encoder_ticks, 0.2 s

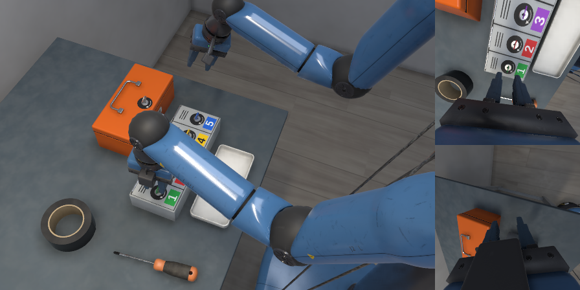R joints 15 10 95 2 -85 59, 555 -335 127, 33 -5 -94, -91 -28 -30, 40. L joints -20 19 82 1 -98 109, 538 48 123, 5 -3 -100, -100 1 -5, 25. Torso joints 783. Camera 303 460 992, 13 -53 -84, -96 -27 3
2221,2159,3125,2075,1078,2721,40,1823,2268,2987,2057,928,3289,25,783

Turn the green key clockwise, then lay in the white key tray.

2208,2137,3160,2049,1121,2525,20,1811,2299,2926,2051,924,3249,20,783
